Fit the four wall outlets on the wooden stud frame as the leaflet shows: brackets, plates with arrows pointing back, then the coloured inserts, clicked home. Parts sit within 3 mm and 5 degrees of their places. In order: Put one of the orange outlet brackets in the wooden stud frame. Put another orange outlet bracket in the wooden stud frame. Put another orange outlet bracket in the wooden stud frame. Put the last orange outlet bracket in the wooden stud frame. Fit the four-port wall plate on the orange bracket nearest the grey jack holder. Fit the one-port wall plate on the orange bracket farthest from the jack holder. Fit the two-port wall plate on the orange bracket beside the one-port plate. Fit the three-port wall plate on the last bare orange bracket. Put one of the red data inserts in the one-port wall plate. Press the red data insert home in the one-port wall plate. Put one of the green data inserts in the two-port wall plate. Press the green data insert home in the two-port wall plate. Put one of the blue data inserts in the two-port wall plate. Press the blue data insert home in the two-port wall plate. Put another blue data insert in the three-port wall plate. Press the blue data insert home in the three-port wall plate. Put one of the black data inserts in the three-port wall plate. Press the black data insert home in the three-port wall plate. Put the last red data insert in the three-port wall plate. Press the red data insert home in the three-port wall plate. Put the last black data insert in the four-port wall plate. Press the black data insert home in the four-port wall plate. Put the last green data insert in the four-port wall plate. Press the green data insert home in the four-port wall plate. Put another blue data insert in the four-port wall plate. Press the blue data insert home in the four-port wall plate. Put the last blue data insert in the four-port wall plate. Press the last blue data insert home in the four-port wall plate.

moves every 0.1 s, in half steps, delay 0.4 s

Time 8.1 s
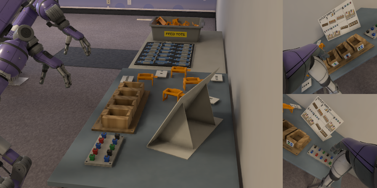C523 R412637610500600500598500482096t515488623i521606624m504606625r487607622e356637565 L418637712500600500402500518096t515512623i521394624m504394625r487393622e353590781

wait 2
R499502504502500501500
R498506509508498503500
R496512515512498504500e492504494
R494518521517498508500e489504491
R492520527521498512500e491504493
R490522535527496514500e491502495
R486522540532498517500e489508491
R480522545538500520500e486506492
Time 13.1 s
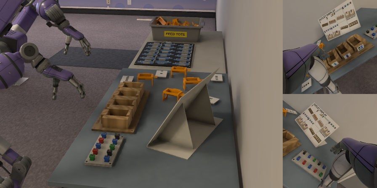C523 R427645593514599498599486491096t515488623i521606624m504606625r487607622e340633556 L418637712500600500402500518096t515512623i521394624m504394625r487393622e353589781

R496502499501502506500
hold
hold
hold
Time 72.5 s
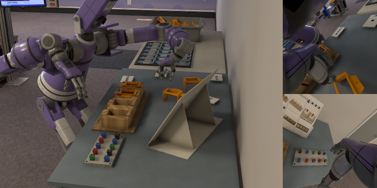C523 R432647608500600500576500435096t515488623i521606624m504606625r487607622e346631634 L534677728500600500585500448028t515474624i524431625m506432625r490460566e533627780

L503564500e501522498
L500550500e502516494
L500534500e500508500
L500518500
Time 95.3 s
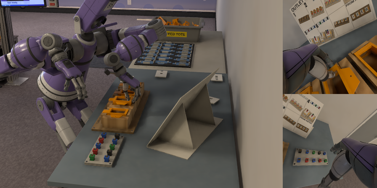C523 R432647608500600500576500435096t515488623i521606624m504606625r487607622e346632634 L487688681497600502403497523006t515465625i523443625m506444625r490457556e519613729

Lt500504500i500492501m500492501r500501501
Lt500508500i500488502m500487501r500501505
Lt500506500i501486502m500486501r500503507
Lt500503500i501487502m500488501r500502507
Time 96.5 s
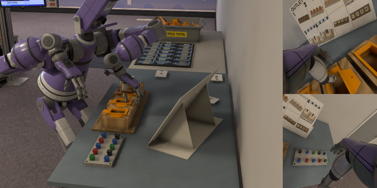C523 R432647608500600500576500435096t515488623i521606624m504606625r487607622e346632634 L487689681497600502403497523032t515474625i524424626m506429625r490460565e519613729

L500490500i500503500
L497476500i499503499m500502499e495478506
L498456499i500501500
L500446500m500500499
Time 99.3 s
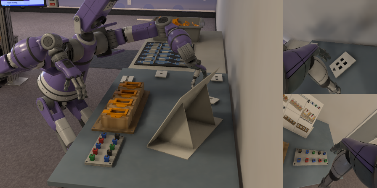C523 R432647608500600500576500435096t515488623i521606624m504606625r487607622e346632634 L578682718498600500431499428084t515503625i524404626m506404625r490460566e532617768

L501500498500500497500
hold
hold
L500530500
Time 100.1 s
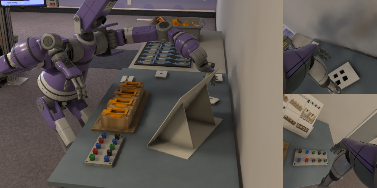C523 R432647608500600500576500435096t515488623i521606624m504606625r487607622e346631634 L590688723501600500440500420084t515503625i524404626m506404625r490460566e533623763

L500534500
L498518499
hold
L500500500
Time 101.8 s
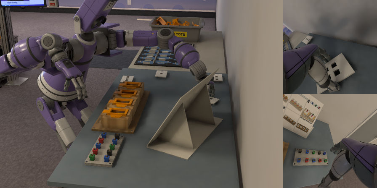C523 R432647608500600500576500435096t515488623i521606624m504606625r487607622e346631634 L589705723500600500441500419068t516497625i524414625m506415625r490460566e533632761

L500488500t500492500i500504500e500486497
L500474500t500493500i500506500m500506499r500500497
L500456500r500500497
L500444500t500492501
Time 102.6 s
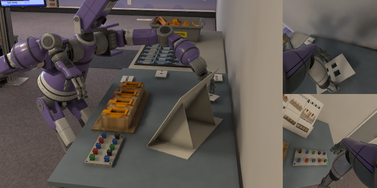C523 R432647608500600500576500435096t515488623i521606624m504606625r487607622e346632634 L589698723500600500441500419066t515497624i524416626m507416625r490460561e533629761

L498494499
L497466498500502500500r500499498
L488438493500508500500
L460438476500526500500
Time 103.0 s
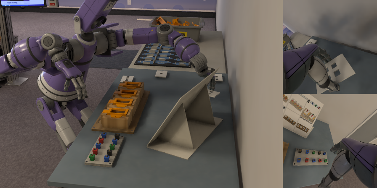C523 R432647608500600500576500435096t515488623i521606624m504606625r487607622e346632634 L590695723500600500441500419066t515497625i523416626m507416625r490459558e533626762

L428458459500546500500e494458533
L408478446500560500500
L400490442502564501500
L399494441502566501500
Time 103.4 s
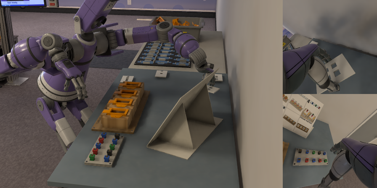C523 R432647608500600500576500435096t515488623i521606624m504606625r487607622e346632634 L588687722500600500438500422066t515497625i523416626m507416625r490458556e533623764

L399496441502566501500e496484512
L399494438499566502500e496486505
L399494438499568502500e497488498
L400496439499566502500e498490493
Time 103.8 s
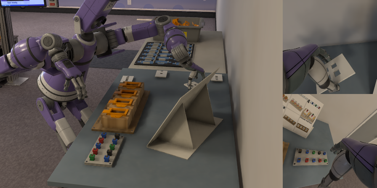C523 R432647608500600500576500435096t515488623i521606624m504606625r487607622e346632634 L569682711500600500411501454066t515497625i523416626m507416625r490458556e532617771

L399496441500566503500e497488485
L399496441500566503500e496488479
L397494440499568502500e495490473
L399494438499568502500e496492469
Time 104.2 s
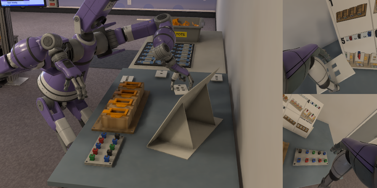C523 R432647608500600500576500435096t515488623i521606624m504606625r487607622e346632634 L548681698501600500400501500066t515497625i523416626m507416625r490458556e531614772

L399494438500568503500e496494463
L399496438500566503500e495492461
L399496441499564504500e493496457
L397494440498566503500e491498453
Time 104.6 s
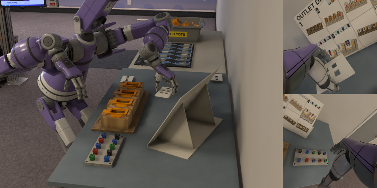C523 R432647608500600500576500435096t515488623i521606624m504606625r487607622e346632634 L527680687501600500411500546066t515497625i523416626m507416625r490458556e530611767

L399494438498568503500e490498449
L399496438499568502500e487502442
L397494437500568503500e484502436
L400496439500566503500e481502437
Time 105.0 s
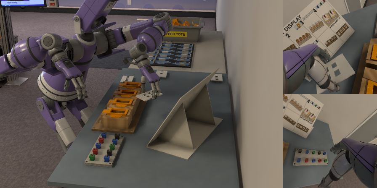C523 R432647608500600500576500435096t515488623i521606624m504606625r487607622e346632634 L507679674499600501441499581066t515497625i523416626m507416625r490458556e529610759

L404498440498564503500e476506433
L427516453498548503500
L452534467499532502500
L477530484499516502500
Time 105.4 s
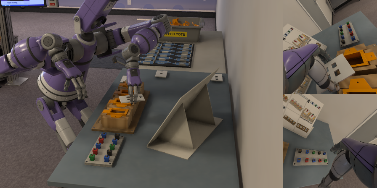C523 R432647608500600500576500435096t515488623i521606624m504606625r487607622e346632634 L485678662499600501486498599066t515497625i523416626m507416625r490458556e526610747

L492512494
hold
hold
L503510500499500502500
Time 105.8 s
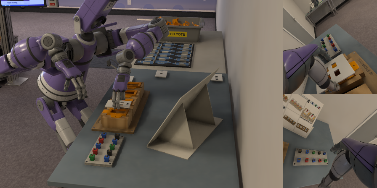C523 R432647608500600500576500435096t515488623i521606624m504606625r487607622e346632634 L472682654499600501517499599066t515497625i523416626m507416625r490458556e522612735

L502518501
L502522501i501503500m499504500r500499500
L500520500
L500518500
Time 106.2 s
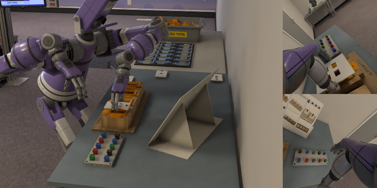C523 R432647608500600500576500435096t515488623i521606624m504606625r487607622e346632634 L471683653498600501518500598066t515497625i523416626m507416625r490458556e522614734

L500516500
L500510500500502500500
hold
hold
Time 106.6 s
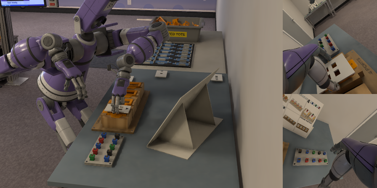C523 R432647608500600500576500435096t515488623i521606624m504606625r487607622e346632634 L471687654498600500518500598066t515497625i524416626m506416625r490457556e523617734

Lt500493501m500504500
Lt500498500i500501500m500501500
Lt500501500i500499500m500499500
Lt500501500i500498500m500498500
Lt500501500i500498500m500498500
Lt500502500i500497500m500497500
Lt500504500i500494500m500494500r500501502
Li500493500m500493500r500501505
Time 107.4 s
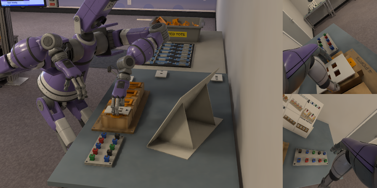C523 R432647608500600500576500435096t515488623i521606624m504606625r487607622e346632634 L471688654498600500519500598068t515499624i524415626m506415625r490457556e523618733

Lt500501500r500503506
Lt500498500m500497500r500502506
L502498501t500497500r500501505
L502492504500498497500
L501486506499498494500t500498500i499501500m500502500r500500502
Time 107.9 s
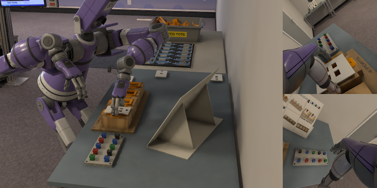C523 R432647608500600500576500435096t515488623i521606624m504606625r487607622e346632634 L471688654498600500519500598080t515503624i524408626m506408626r490458559e523618733

L499482504t500497500e494480501
L499482502t500493501i499503500m500504500r500500498e494482501
Lt500499500i500499500m500501500r500500501e499492502
Li501500500r500500501
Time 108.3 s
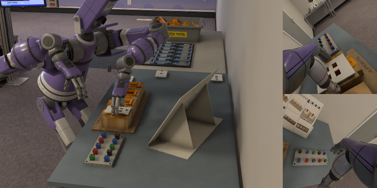C523 R432647608500600500576500435096t515488623i521606624m504606625r487607622e346632634 L472688654499600500518500598079t515500624i524407626m506406626r490460565e523618734

Lm500499500
Lt500499500i500501500m500503500
Lt500493500i500507500m500509500
Lt500489500i500511500m500512500
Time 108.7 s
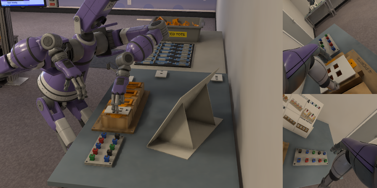C523 R432647608500600500576500435096t515488623i521606624m504606625r487607622e346632634 L472685654500600500518500598073t515496625i523408626m506409626r490460565e522615734

Lt500490500i500510500m500505500
Lt500497500i500504500m500505500
Lt500497500i500504500
Lt500500499i500501500m500501500
Lt500495499i499504499m500503499r500500498
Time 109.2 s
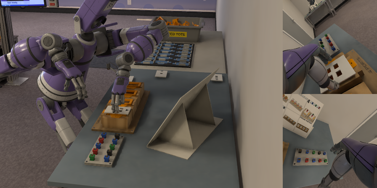C523 R432647608500600500576500435096t515488623i521606624m504606625r487607622e346631634 L472685654500600500518500598061t515492625i524414626m506417626r490460566e522615734

Lt500501500i500501500m500501500r500501500
L500506500t500496500i500503499m500503499r500500499
L500512500t500500501i500499500m500499500r500500501
L500516500
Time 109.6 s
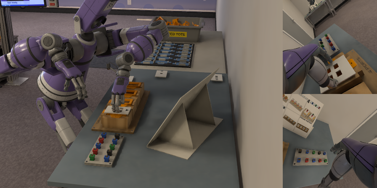C523 R432647608500600500576500435096t515488623i521606624m504606625r487607622e346631634 L472685654500600500518500598050t515486624i524420626m506421626r490460566e522615734

L500516500t500501500
L502516501
hold
hold
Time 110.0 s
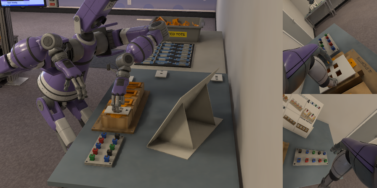C523 R432647608500600500576500435096t515488623i521606624m504606625r487607622e346631634 L472686654500600500518500598047t515484625i524422625m506423625r490460565e522616734

L500494503t500499500
L500470503e495476506
L500448500i500501500m501500500e494466511
L500444500e495464513
L500462500
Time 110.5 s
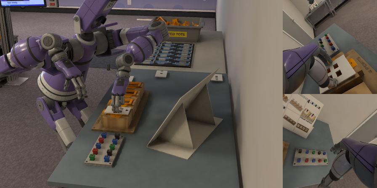C523 R432647608500600500576500435096t515488623i521606624m504606625r487607622e346631634 L472686654500600500518500598048t515485624i523421625m506422625r490460566e522616734

hold
hold
L500500500
hold
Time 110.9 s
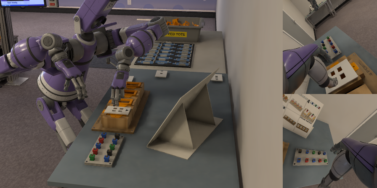C523 R432647608500600500576500435096t515488623i521606624m504606625r487607622e346632634 L472677654500600500518500598048t515484624i523422625m507422625r490460566e522610736

B498500506
B494500516
B489499529
B485498541
B481497552
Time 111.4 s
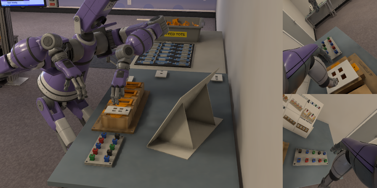C523 R432647608500600500576500435096t515488623i521606624m504606625r487607622e346632634 L472676655500600500518500598048t515484624i523422625m507422625r490460566e521609736

B478497562
B476496569
B474496575
B472496579
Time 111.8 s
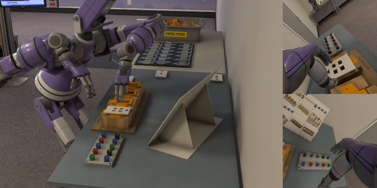C523 R440647613500600500581500442096t515488623i521606624m504606625r487607622e351632632 L476676663500600500509500600048t515484624i523422625m507422625r490460566e519609746

B471495582
B470495584
B470495583
B472496581
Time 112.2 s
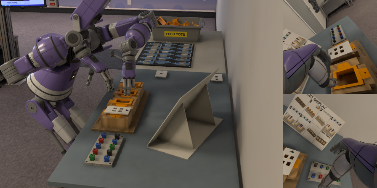C523 R457647627500600500591500459096t515488623i521606624m504606625r487607622e366632628 L482676683500600500489500599048t515484624i523422625m507422625r490460566e508609772

B474496573
Lm499500500 B476496568
B479497560
B483497549
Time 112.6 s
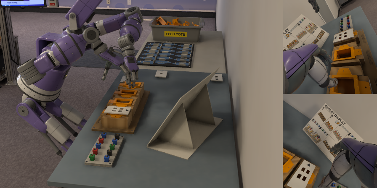C523 R473647648500600500598500481096t515488623i521606624m504606625r487607622e384632627 L484676708500600500466500594048t515484624i523422625m507422625r490460566e489609801

B486498539
B490499528
B495500515
hold
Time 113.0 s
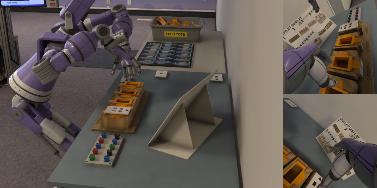C523 R482647666500600500600500500096t515488623i521606624m504606625r487607622e399632630 L482676728500600500449500586048t515484624i523422625m506422625r490460566e468609820

hold
hold
hold
hold
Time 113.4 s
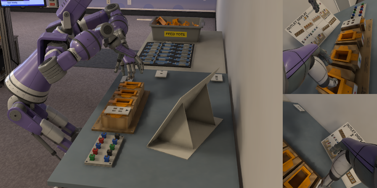C523 R484647674500600500600500507096t515488623i521606624m504606625r487607622e406632632 L480676735500600500443500582048t515484624i523422625m506422625r490460566e458609828

L525502540500490500500t500506500i500494500m500494500
L549506579500478500500t500512500i500489500m500489500
L563508605500472500500t500516500i500484500m500484500e472510575
L561508604500474500500t500513500i500488500m500488500e470508568
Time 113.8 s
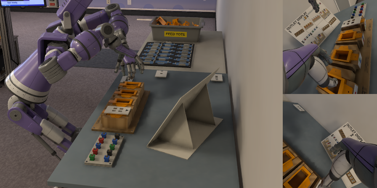C523 R484647673500600500600500507096t515488623i521606624m504606625r487607622e406632632 L480676735500600500443500582048t515484624i523422625m506422625r490460566e458609828

L561506601500474500500i500493500e468508564
L561508601500472500500e471512553
L561508601500472500500m500499500
L561506601501474498500
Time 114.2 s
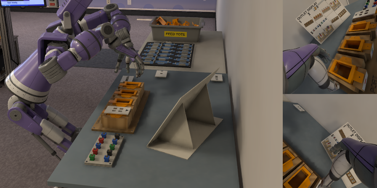C523 R485647674500600500600500507096t515488623i521606624m504606625r487607622e406632632 L490677750500600500432500573075t515498624i524408625m506408625r490460566e455611837

L562508602502474501500
L562506602502472501500e479512530
L562506602500472500500e480508525
L561506601501474498500e483508522
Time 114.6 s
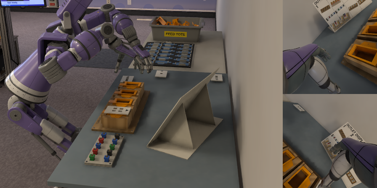C523 R484647674500600500600500507096t515488623i521606624m504606625r487607622e406632632 L502679771500600499419500559084t515503624i524404625m506404625r490460566e449613849

L561508601501474498500e490514515
L562508602501472498500e493514512
L561508601501472498500e497514508
L560508598500474500500e500514503
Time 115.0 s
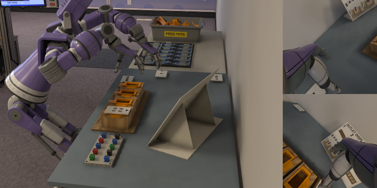C523 R484647673500600500600500507096t515488623i521606624m504606625r487607622e406632632 L515680792499600500410500543084t515503624i524404625m506404625r490460566e444616856

L546524577500480500500
L530538549501486498500
L514532524
hold
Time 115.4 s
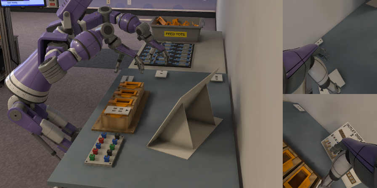C523 R484647674500600500600500507096t515488623i521606624m504606625r487607622e406631632 L527682813500600500403500525084t515503624i524404625m506404625r490460566e442619859

hold
hold
hold
L497530508500498500500
